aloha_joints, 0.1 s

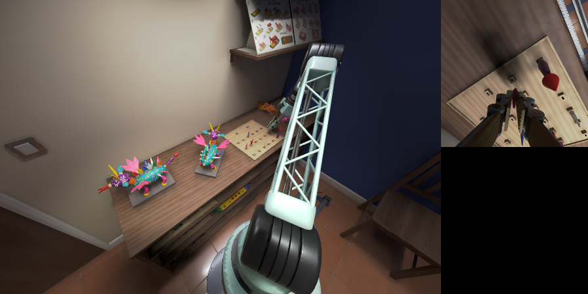R joints 63 64 66 25 60 -128, 565 -798 88, 27 27 -92, -76 65 -3, 10. Torso joints 220. Camera 44 159 833, 56 -45 -70, -63 -78 0
[1.108, 1.124, 1.145, 0.430, 1.048, -2.228, 0.06, 0.220]

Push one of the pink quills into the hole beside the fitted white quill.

[1.043, 1.031, 1.309, 0.276, 0.878, -2.172, 0.00, 0.220]
